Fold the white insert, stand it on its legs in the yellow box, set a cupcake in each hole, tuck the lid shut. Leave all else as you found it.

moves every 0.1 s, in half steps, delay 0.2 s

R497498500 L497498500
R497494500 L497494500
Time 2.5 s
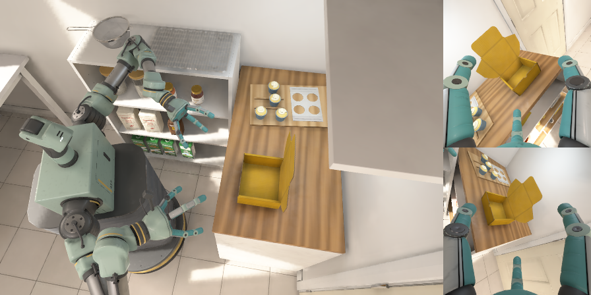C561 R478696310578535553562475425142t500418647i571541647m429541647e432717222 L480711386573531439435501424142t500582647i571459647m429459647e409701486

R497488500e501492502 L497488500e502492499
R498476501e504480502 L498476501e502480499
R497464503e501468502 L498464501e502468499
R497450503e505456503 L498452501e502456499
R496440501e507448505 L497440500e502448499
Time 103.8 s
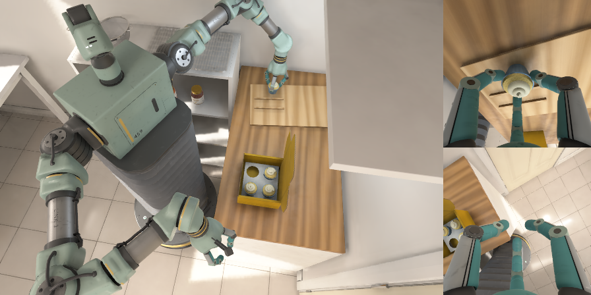C561 R499709282536591479411527462033t500475647i521512647m478512647e420650252 L566762486495599487598507517050t500533647i528484647m471484646e516656498

L490394482500510500500
L484394464502520499500
L473418439502532499500
L467448421500540497500
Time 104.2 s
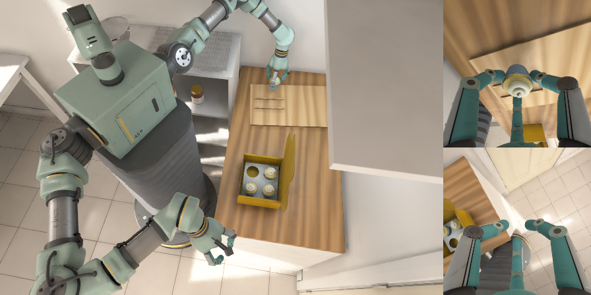C561 R499709282536591479411527462033t500475647i521512647m478512647e420650252 L566752485495599487599507515050t500533647i528484647m471484646e513649500

L462474410500546497500
L461488405502548496500t500496499m505501499
L461492402503550497500
L460494401503550497500
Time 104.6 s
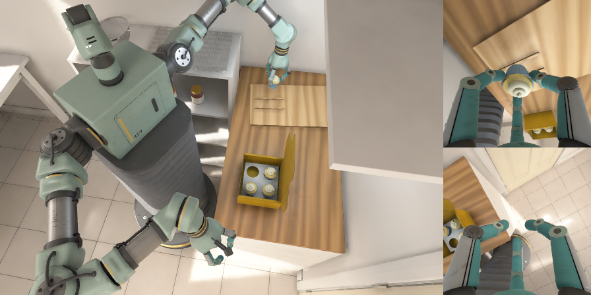C561 R499709282536591479411527462033t500475647i521512647m478512647e420650252 L561742475494599489600506497049t500533646i528484647m471484646e510643501

L460494401500550497500
L458496402500550497500
L458496402500550497500
L458496402502552496500
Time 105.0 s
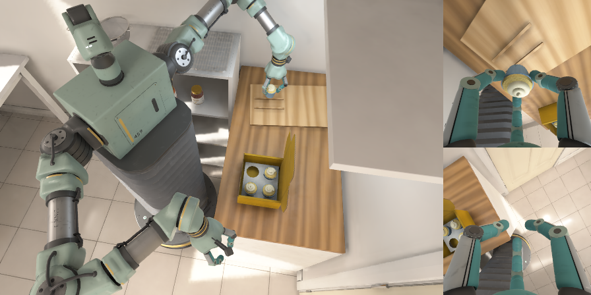C561 R499709282536591479411527462033t500475647i521512647m478512647e420650252 L556741460493599492595505470049t500533646i528484647m472483646e512645500

L460496404502552496500
L461496402502550496500
L461496402502550499500
L460496401502550499500m504503499
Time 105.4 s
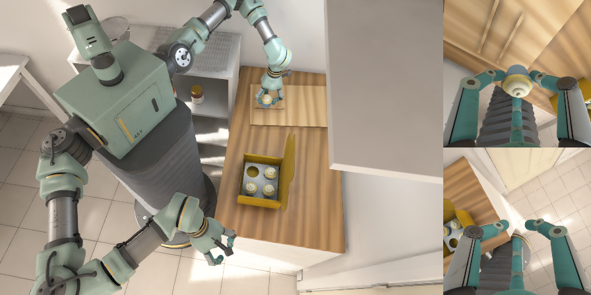C561 R499709282536591479411527462033t500475647i521512647m478512647e420650252 L550741445493600495584504445049t500532646i528484647m472483646e516650498

L460496401500550500500
L458496402500550500500
L458496402501550502500e554590430
L458496402501552502500
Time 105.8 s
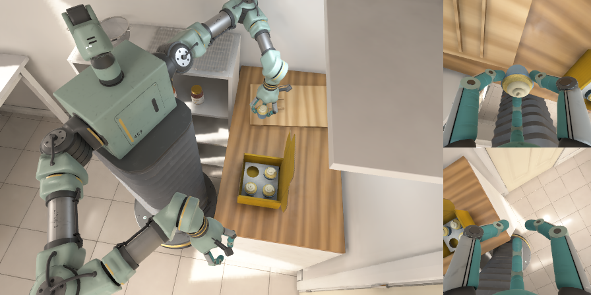C561 R499709282536591479411527462033t500475647i521512647m478512647e420650252 L544741429492600498566504425049t500532646i528484646m472483646e522662493

L460494401501552502500
L461494402501552502500
L460494401501550502500
L460496401501550502500
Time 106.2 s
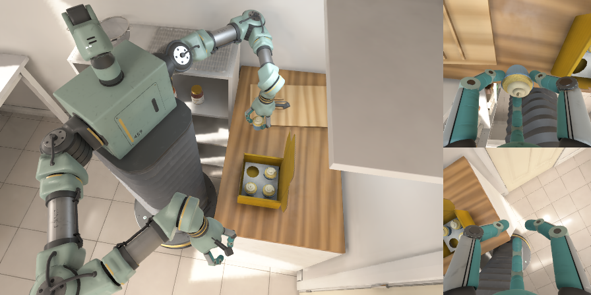C561 R499709282536591479411527462033t500475647i521512647m478512647e420650253 L538741414491600501543505410049t500532646i528484646m472484646e530675483

L460496401501550502500
L461496402501550502500
L463496404501550502500
L467496403501552502500
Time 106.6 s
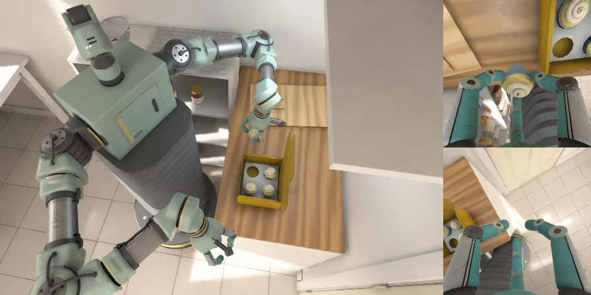C561 R499709282536591479411527462033t500475647i521512647m478512647e420650253 L533741399491599504518506402049t500532646i528484646m472484646e538685467

L475496404501552502500
L488496406503550503500
L506496412501548504500
L519496422501544504500
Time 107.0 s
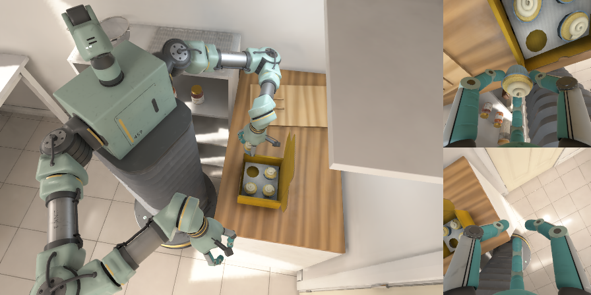C561 R499709282536591479411527462033t500475647i521512647m478512647e420650253 L528741384491599508490507401049t500532646i528484646m472484646e543690449

L524496441500534503500
L521496459500524503500
L512498477500514500500
hold
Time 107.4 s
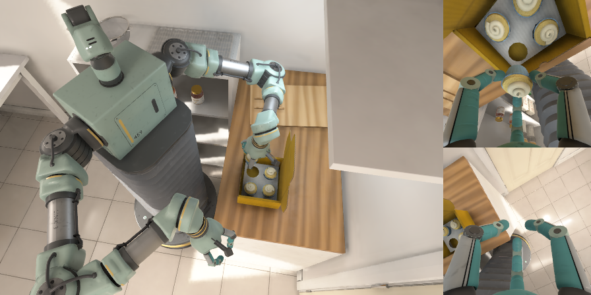C561 R499709282536591479411527462033t500475647i521512647m478512647e420650253 L530740371491599511466507406049t500532646i528484646m472484646e546692434

hold
hold
hold
hold
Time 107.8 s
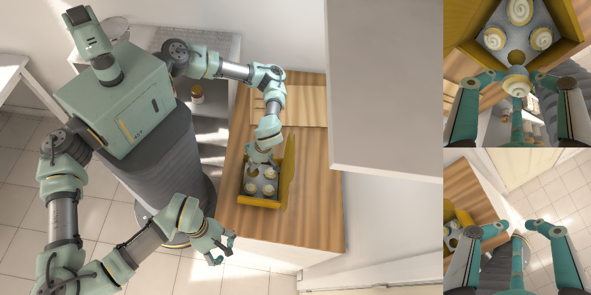C561 R499709282536591479412527462033t500475647i521512647m478512647e420650252 L532740368492599511461507408049t500532646i528484646m472484646e546692431

hold
L500498503
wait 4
L498510501
L498526501e487532500
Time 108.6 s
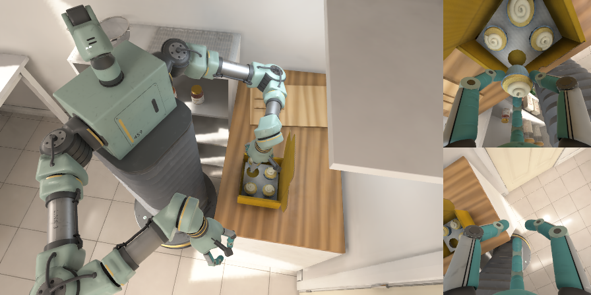C561 R499709282536591479411527462033t500475647i521512647m478512647e420650252 L532741369492599511461507408049t500532646i528484646m472484646e546692431

L498550501e477552501
L498570501
L498580501
L497580503
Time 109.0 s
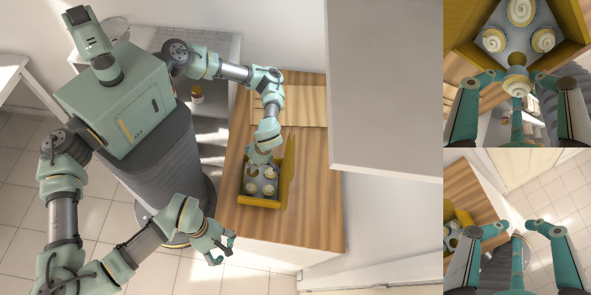C561 R499709282536591479411527462033t500475647i521512647m478512647e420650252 L532745369492599511461507408049t500532646i528484646m472484646e544696431

L497570503
L497560503
L498548501
L498540501t500497499i497503499m503501499
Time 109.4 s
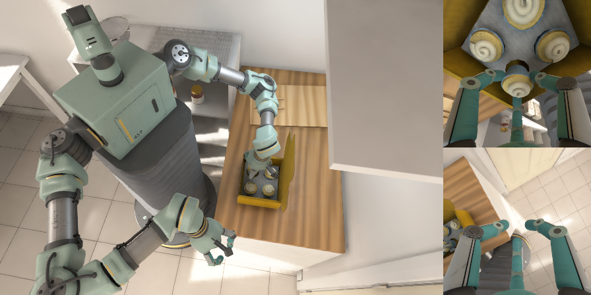C561 R499709282536591479411527462033t500475647i521512647m478512647e420650252 L532758369491599511461507408049t500532646i528484646m472484646e539706432

L498526501t500499500i499501500m501500500
Lt500501500i501499500m499500500
Lt500502500i502499500m498499500
Lt500504500i503498500m497498500
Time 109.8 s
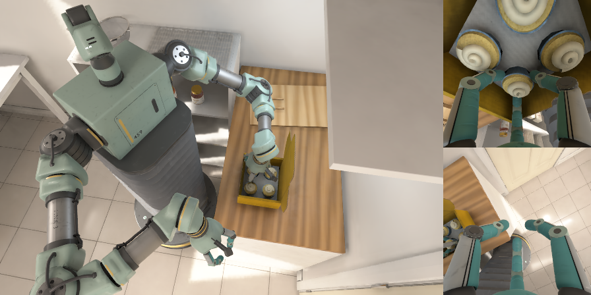C561 R499709282536591479411527462033t500475647i521512647m478512647e420650252 L532764369492599511461507408049t500533647i528484647m471483647e536711432

Lt500503500
Li503499500m499499500
hold
Li503500500
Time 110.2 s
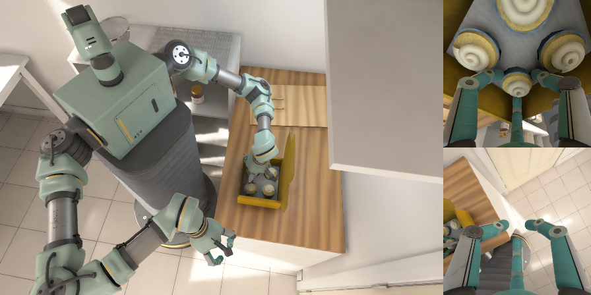C561 R499709282536591479411527462033t500475647i521512647m478512647e420650252 L532764369492599511461507408056t500536647i530483647m468482647e535711432

hold
hold
L498486501
L498474501
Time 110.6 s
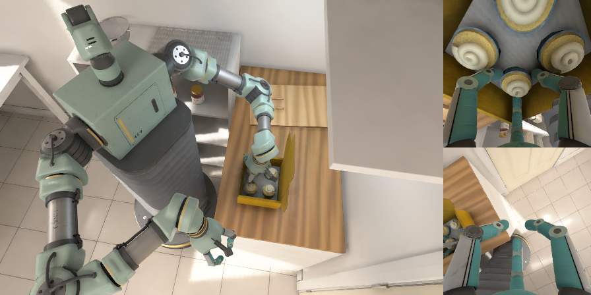C561 R499709282536591479411527462033t500475647i521512647m478512647e420650252 L532765369492599511461507408057t500537647i532482647m468482647e535711432

L498454501
L498436501i499500500
L499412498i499499500e535444492
L501394494496498498500t500496500i496501500m504502500
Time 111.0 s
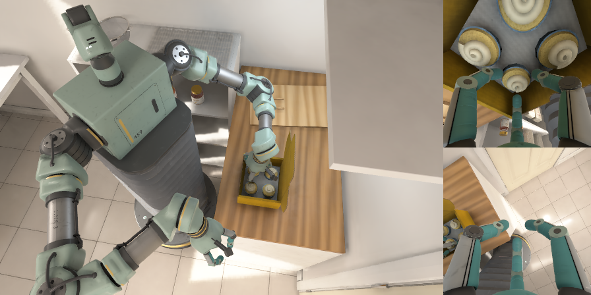C561 R499709282536591479411527462033t500475647i521512647m478512647e420650252 L532761369492599511461507408058t500537647i533482647m468482647e537709432

L502386480489494493500t500488500i490505500m510506500
L505384465480488485500t500497499i496502499m504502499
L508390450474482480500t500498500i498501500m502501500
L510398443471480477500t500499500i499500500m501501500
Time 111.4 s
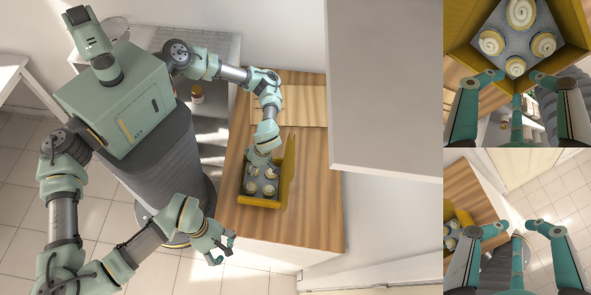C561 R499709282536591479411527462033t500475647i521512647m478512647e420650252 L533745367494599508462505407044t500529647i527485647m474485647e542700432

L510404440467478475500t500494499i495503499m505503499
L510406437467478475500t500498500i498501500m502501500
L509408436466478474500e511472463
L510408437467480475500t500497500i496503499m504502499e508474460
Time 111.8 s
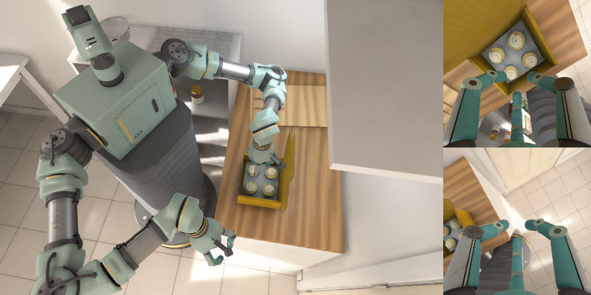C561 R499709282536591479411527462033t500475647i521512647m478512647e420650252 L535730358506600492472494404038t500527646i524486646m477486646e546691429

L509416441468480477500t500498500i498501500m502501500
L508422447471482480500i498502499m502502499
L505438459476486483500t500497499i496503499m504503499
L503456472483490488500t500499500i499501500m501501500
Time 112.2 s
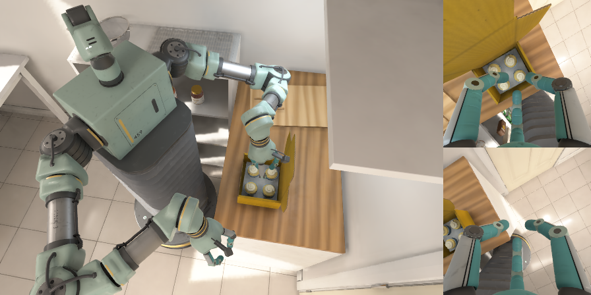C561 R499709282536591479411527462033t500475647i521512647m478512647e420650252 L537716347520595477482480404034t500525646i522488646m479488646e548686423

L502474483491494492500t500497499i496502499m504502499
L499486493t500501501i502498501m497498501
hold
Lt500502501
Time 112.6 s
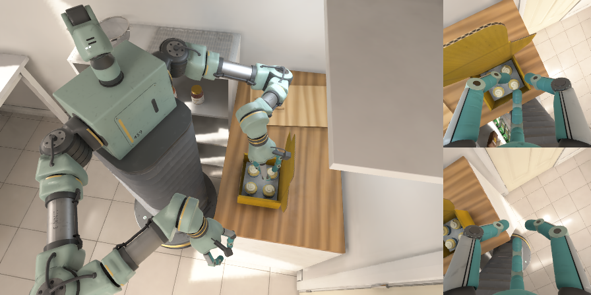C561 R499709282536591479411527462033t500475647i521512647m478512647e420650252 L538710342528591470485473405028t500523646i519489645m482490645e549682419

hold
hold
B499499504
B498498514
B496495529
